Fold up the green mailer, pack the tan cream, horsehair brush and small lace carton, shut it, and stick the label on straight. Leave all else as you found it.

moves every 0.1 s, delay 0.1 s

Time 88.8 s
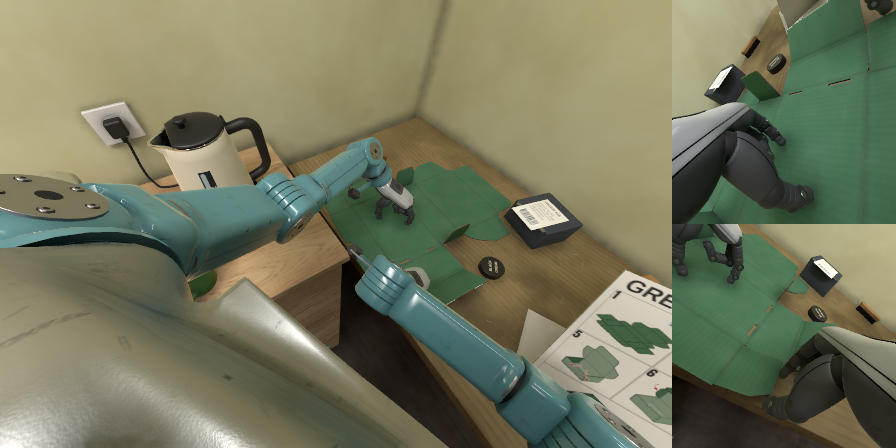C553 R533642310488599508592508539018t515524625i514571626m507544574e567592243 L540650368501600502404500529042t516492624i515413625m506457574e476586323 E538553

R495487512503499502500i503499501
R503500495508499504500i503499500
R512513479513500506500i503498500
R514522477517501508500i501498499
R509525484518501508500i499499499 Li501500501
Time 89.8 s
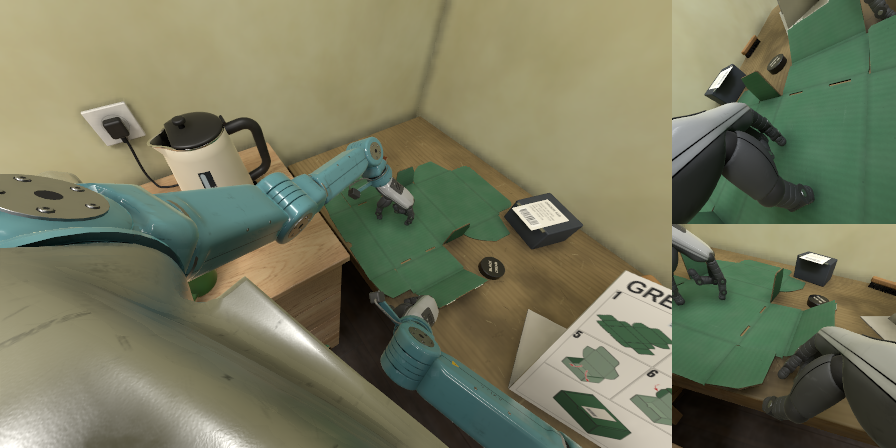C553 R536650305473586543591509540017t515524625i515569625m507544574e578599225 L540650368501600502404500529042t517492625i515414626m506457574e476585323 E538553

hold
R499501503
R495499510
R491497517500501500500
R490492519 Lt502497500
R491487518500500500500 Lt502498500
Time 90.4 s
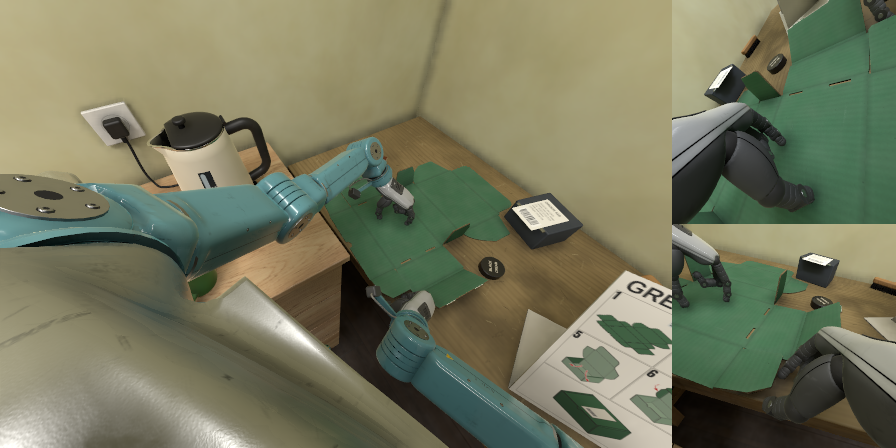C553 R534649308474586543592509539017t515524625i515569625m507544574e575599227 L540650368501600502404500529042t517492624i515414626m506457574e476585323 E538553

R491483520500497500500
R490482522500495500500e498490519
R491482522500493500500
R491485521499493500500 Li501499500
R490490523497493499500
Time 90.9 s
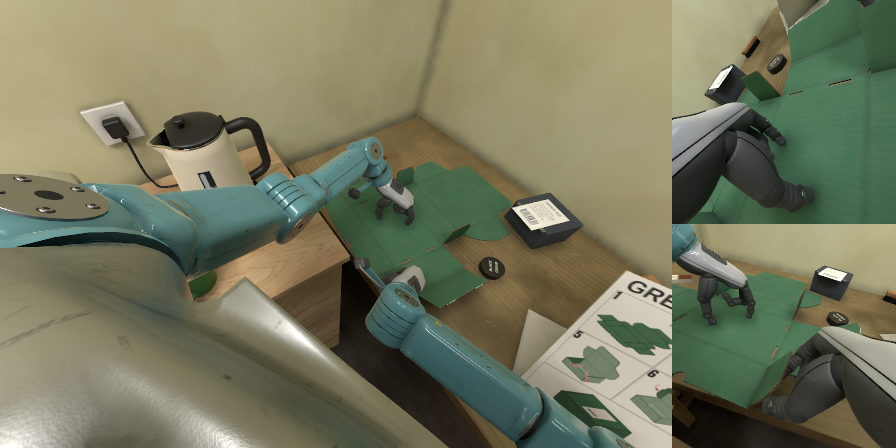C553 R529641318471586542589508544017t515524625i515569625m507544574e572595236 L540650367501600502404500529042t517492624i515414625m506457574e476586322 E538553

R489497526496493498500
R488504526495493497500
R489510524495493497500
R491515521495493497500
R493518518496493497500e483490515
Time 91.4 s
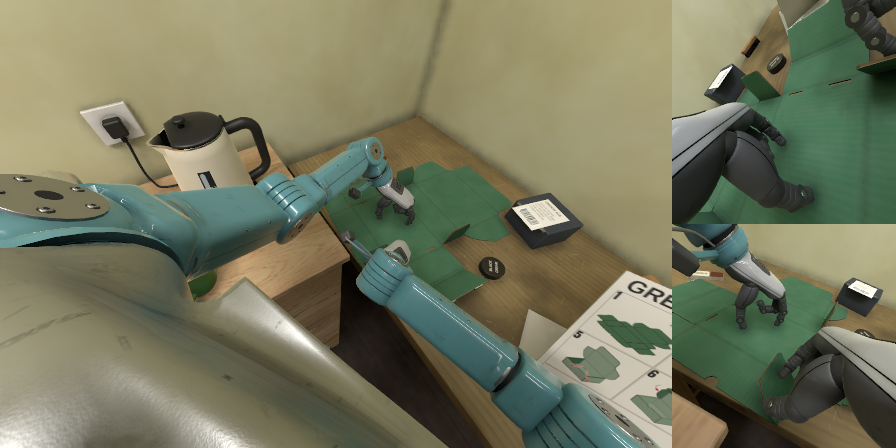C553 R523640330470590531583509555017t515524625i515569625m507544574e564590246 L540650367501600502404500529042t517492624i515414625m506457574e476586323 E538553

R495519513496493497500
R497517508496494497500i500500501
R499511504
R500502500498499499500
R503490492496502498500
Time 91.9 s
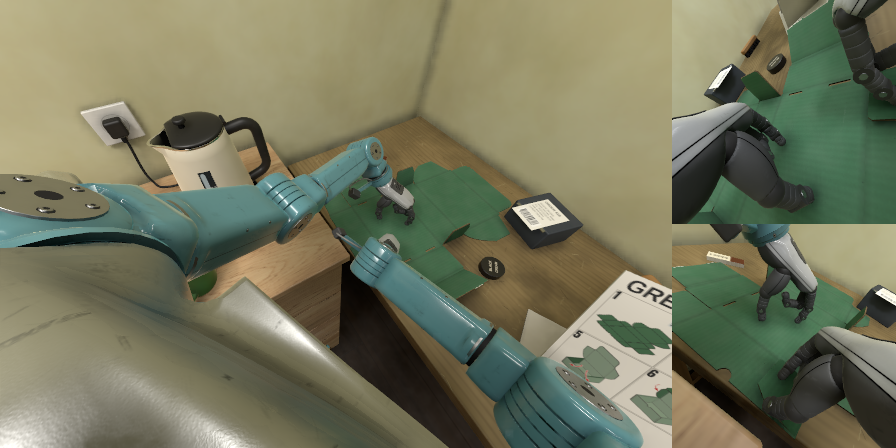C553 R521647336473594522578508562016t515524625i515567625m507544574e557587252 L540650368501600502404500529042t516492624i515414625m506457574e476586323 E538553

R508478484494504497500i500502500
R513474476493506496500 L497513496
R516480470492508495500
R517489467492509495500e516501494
R516496468493508495500 Li501499501
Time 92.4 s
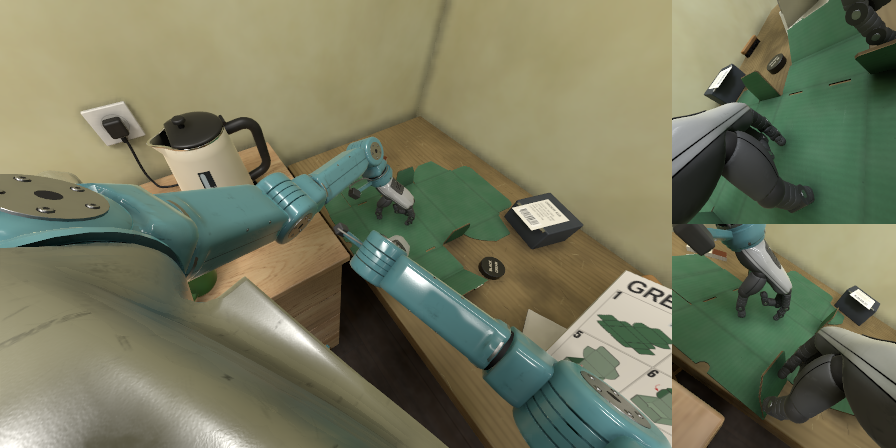C553 R525638326480597515583509555017t515524625i515570626m507544574e563586250 L540650368501600502404500529042t517492624i515414625m506457574e476586323 E538553

R511499480495505497500i500499500
R505500493
L497513496
hold
hold
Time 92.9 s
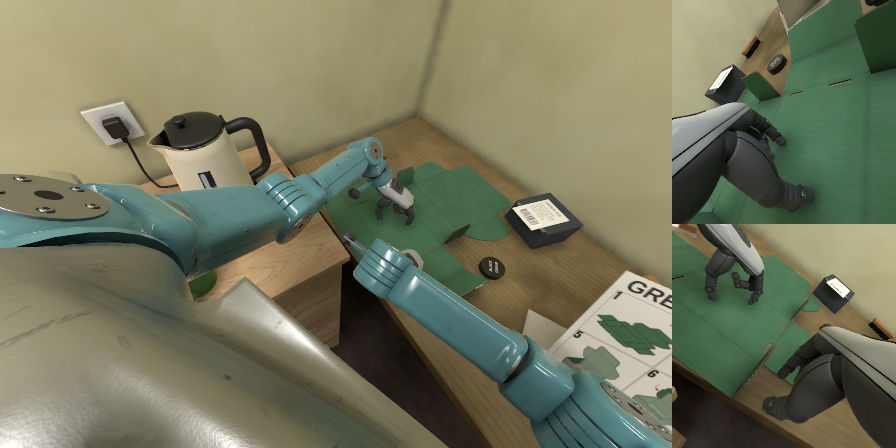C553 R530637316485598510587509548017t515524625i515569626m507544574e567587248 L540650367501600502404501529042t517492624i515414626m506457574e476586323 E538553

hold
R499494501499493497500t500502500i500498500
R497487502499486494500 Li501498500
R497484502499483493500
R497486503499482494500
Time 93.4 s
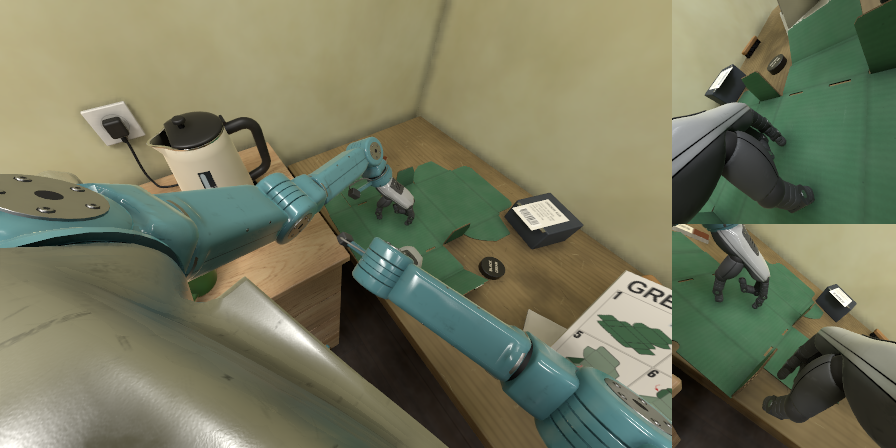C553 R529634317488599508583505556015t515526625i515568626m507544574e568586249 L540650367501600502404501529042t517492624i515414626m506457574e476586323 E538553

R497490503498482494500
R498492504499483493500
R499494504499483493500e508488506 Li501498500
R499496505499483494500
R499497505499483494500e506494501
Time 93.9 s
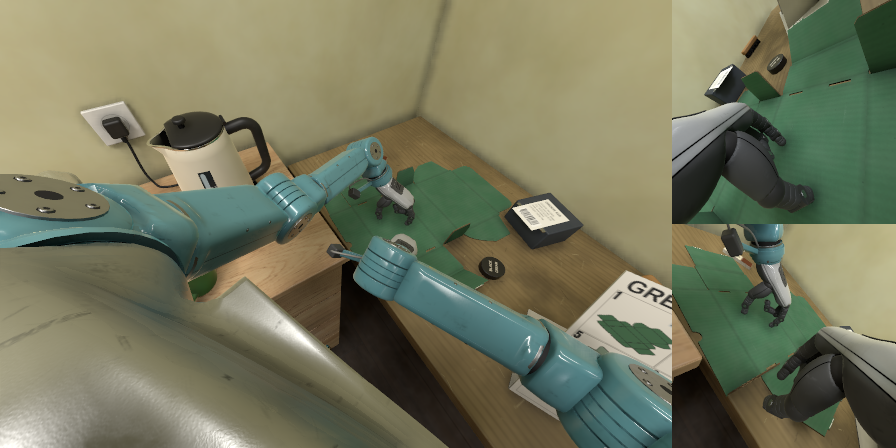C553 R528629318499600504561497579014t515526625i516567626m507544574e572580252 L540650367501600502404501529042t517492624i515414625m506457574e476586323 E538553

R499498505499483493500e503500498
R499498505499483493500e504499499
R500499504498483494500e505500498
R500498504499483494500e505501497
R500498504499483494500e506499498
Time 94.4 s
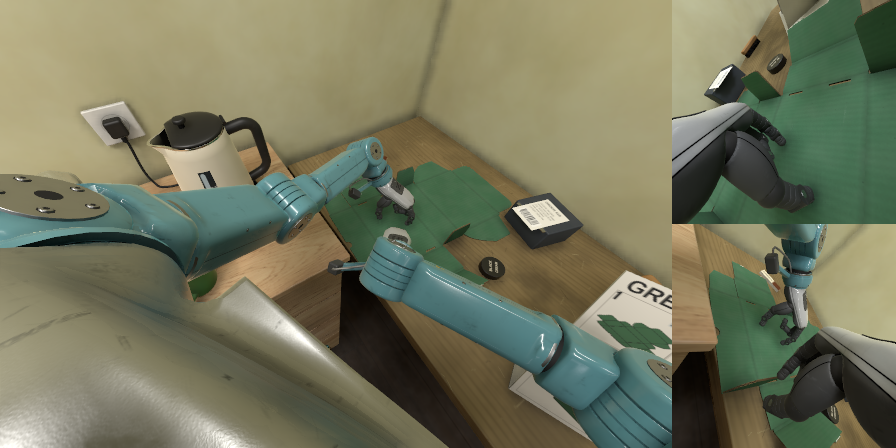C553 R528627320510599503533493594014t515526625i516567626m507544574e575578252 L540650367501600502404500529042t517492624i515414625m506457574e476586323 E538553

R499499503499482493500
R498499503499482493500e505497499
R498500502499483494500e503501497
R497502502499483494500
R496505502499483493500e501502498
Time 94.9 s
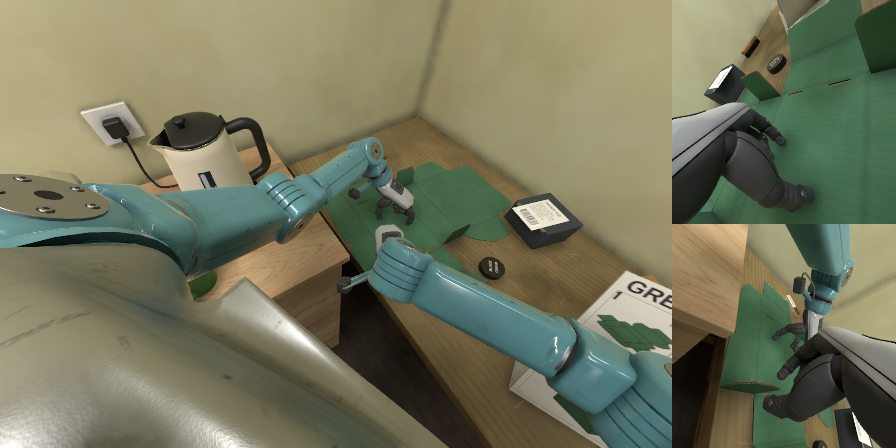C553 R527626321521598507501493600014t515526625i516567626m507544574e577578251 L540650367501600502404500529042t517492624i515414625m506457574e476585323 E538553

R495507503499483493500e498506497
R494510502499483494500e496510495
R493513502499483494500e496509496
R492514502499483493500e496505498
R491515502499484494500e495504499
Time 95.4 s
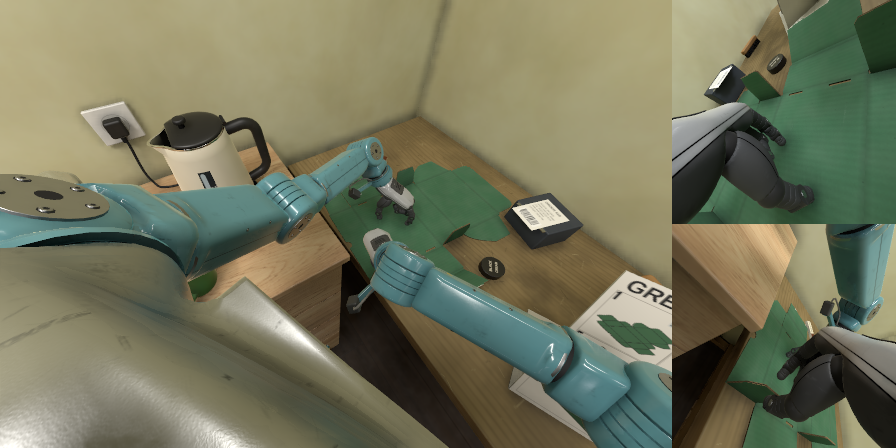C553 R524630322530594513469496595014t515526625i516567626m507544574e577581249 L540650367501600502404500529042t517492624i515414625m506457574e476586323 E538553

R495510502499490496500e497503499
R499504501499496499500e499502499
hold
hold
R503509503t500503500i500496500 Lt502499501
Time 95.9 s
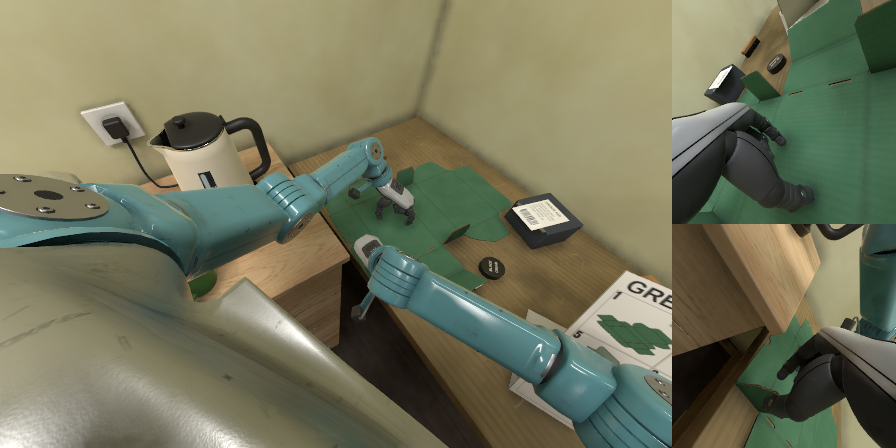C553 R522634322534593517454500589014t515526625i516567626m507544574e575582249 L540650367501600502404500529042t517492624i515414625m506457574e476585323 E538553

R506516504t500506500i500494500e497510494
R507520504i500494500e495515490
R507518504t499505500i500493500e495512492
R505512503t500505500i501493500
Rt500505500i501493500
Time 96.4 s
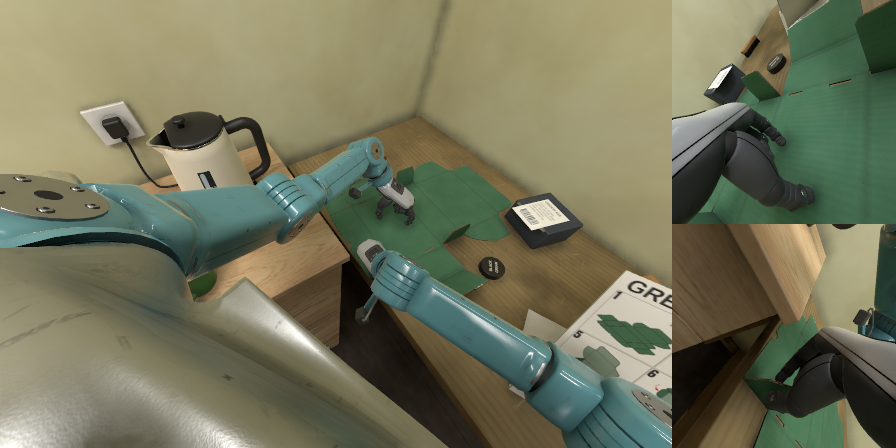C553 R524640323533593517455500589005t515532625i516561626m507544574e574586246 L540650367500600502404500529042t517492625i515414625m506457574e476586323 E538553

Rt500506500i501493500 L497512496t502499500
Rt500506499i501494499
Rt500506499
Rt501506498i501493498
Rt502516494i503483493m500500498 Lt502499500i501497501
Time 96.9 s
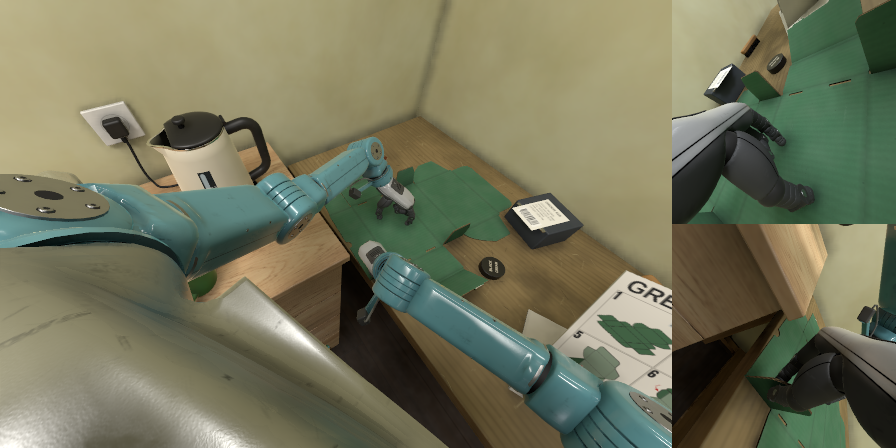C553 R525642324533593517455500589000t515538625i517553626m507544574e574587245 L540650367501600502404500529042t517492625i515414625m506457574e476586322 E538553

Rt503526488i505473486m500500497
Rt503528486i504470483m500500497
Rt502528486m500500497
Ri504471484m500500497
Rm500500497 Li501497500
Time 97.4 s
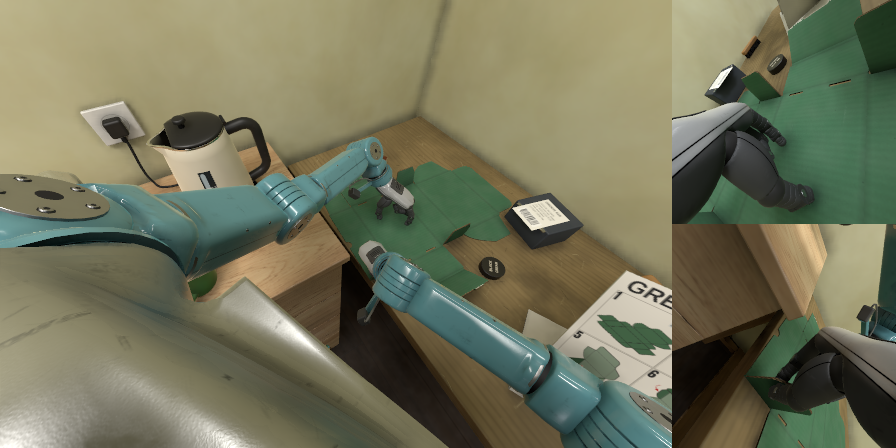C553 R525642324533593517455500589000t515540624i517551625m507544571e574587245 L540650367501600502404501529042t517492624i515414626m506457574e476586322 E538553

R501499502m500500497 Li501497499
R506495504499500501500 Lt502500499
R511492506499500502500m500500497
R514491507499500502500
R515492508499500502500 L497512497
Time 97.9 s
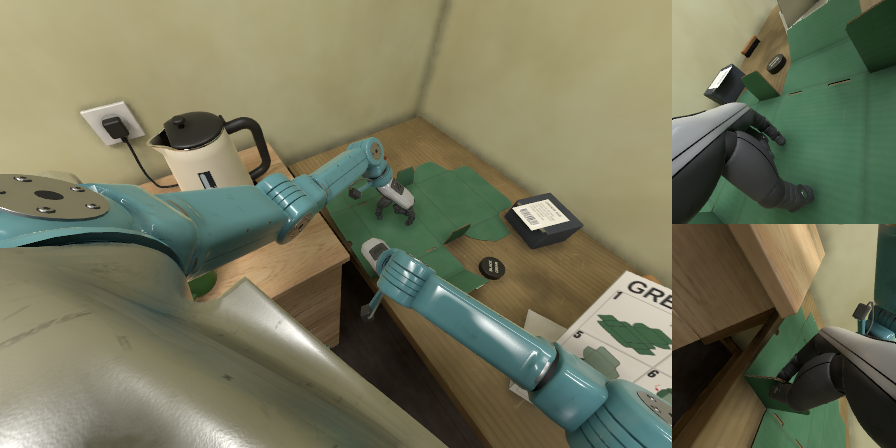C553 R527640325532593516455500589000t515540624i517551625m507544566e575585246 L540650367501600502404500529042t517491624i515413625m506457574e476586322 E538553

R515492509499500502500t505528487m500501498 Lt501502501
R515492510499500503500 Lt501503501i501501501
R516494510499500503500 Lt501504501i501502501
R518496510499500502500 Lt501505501i501503501
R520498511499500501500 L495513497i502504501
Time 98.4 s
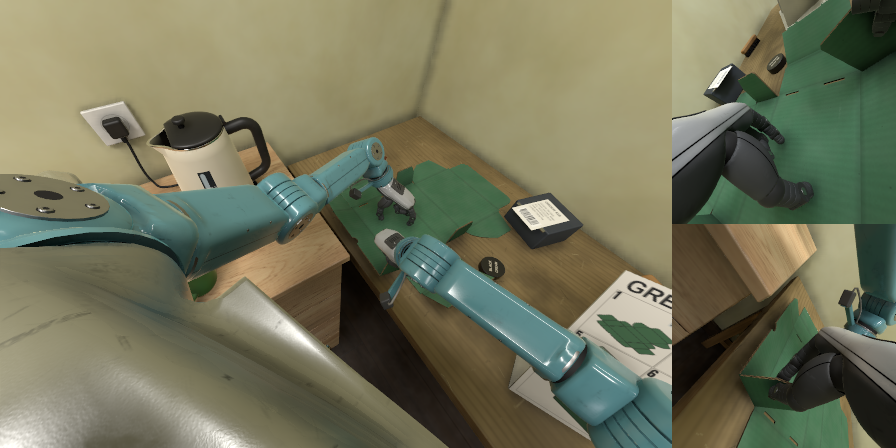C553 R533637328526595514454500589000t515540624i517551625m507545563e579583246 L540650367501600502404500529040t518488624i514410625m506457574e477586323 E538553

R520501511499500501500 Lt501506501i502505501
R520504510498501502500 Lt501507500i502505500
R520507510498501502500 Li502505500
R520510509498501502500 L495514498t501508500i502505500
R519513508 Li502505500
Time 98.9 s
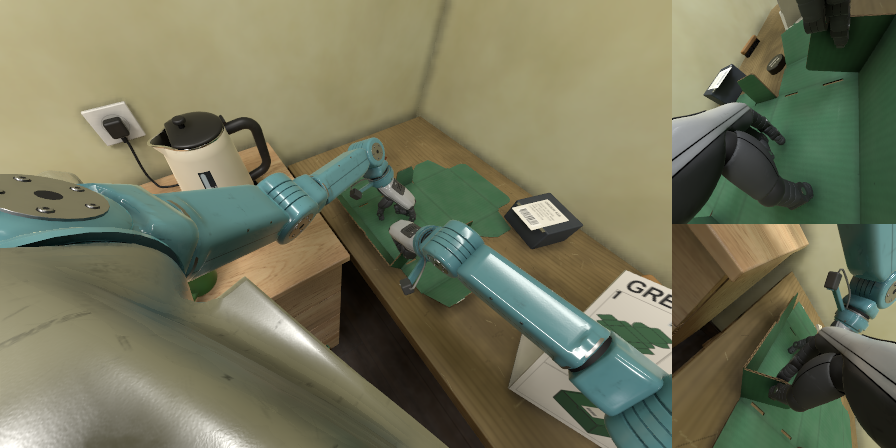C553 R540636332522597512454499589000t515540624i517551625m507545563e582580247 L541650367501600502404500529040t517489624i515412625m506457574e477585323 E538553

R519515507498500501500 Lt500508500
R516516506498500502500 Li501504501
R510514503 Lt500508500
Lt500508500
Lt500508500
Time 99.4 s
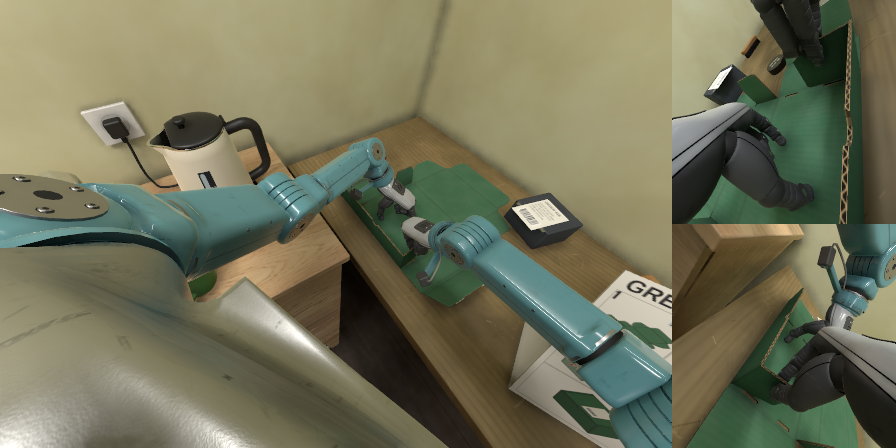C553 R546639336518598511454499589000t513540624i517551625m507545563e582579247 L541650367501600502404500529041t518491624i516414625m506457574e477585323 E538553

Rt508528486i505473485m500500499
R500501502500500500500
Lt500504500i500504500
hold
Lt500503500
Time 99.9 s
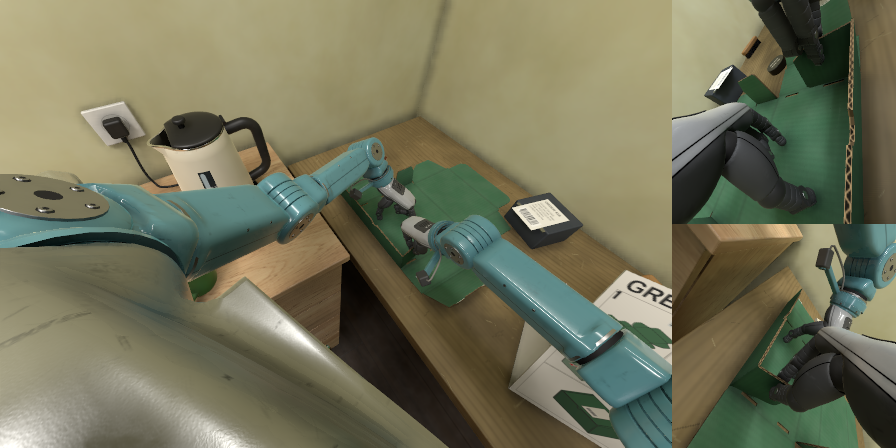C553 R546638336517598511454498589000t514539624i517550625m507545563e583579247 L541650367501600501404501529045t518495624i516414626m506457574e477585323 E538553

hold
R500501502500500500500 Lt501502500
hold
Lt501501500
hold
Rt508527487i505476487
Rt504513495i502488495 Lt501500500
Rt500499500i500501500
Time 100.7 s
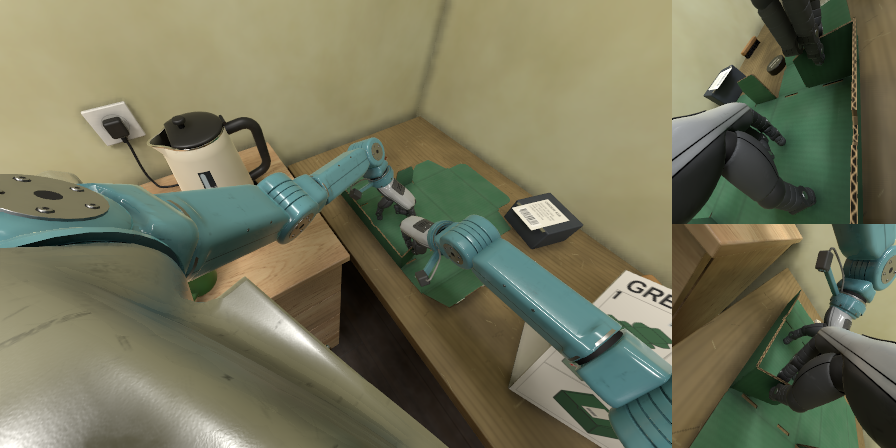C553 R545638336517598511454498589000t514539624i517550625m507545563e582579247 L541650367501600502404501530044t517494624i515413625m506457574e477585323 E538553

Rt500499500i500502500
Rt500498500i500503500 Lt501499500
Rt500498500i500502500
Rt500498500i499503500
Rt500492500i498510500m500499505 Lt502498501
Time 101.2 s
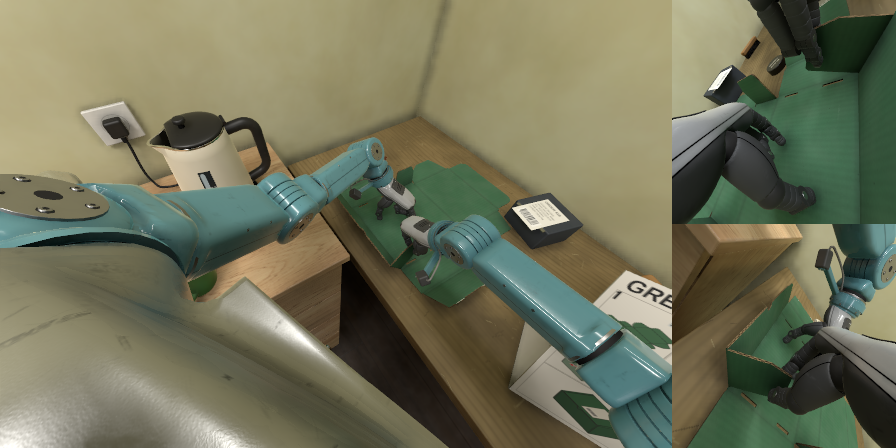C553 R546638336517598511454498589000t514536624i518553625m507545563e582579247 L540650367501600501404501530044t518494624i515413625m506457574e477585323 E538553

Rt501490500i498513500m500499506
Rt501492500m500499504
Rt501496500i499507500m500500506 Lt502497501i501505501
Rm500500505 L494513498
Rm500500505 Lt501497500i500506500
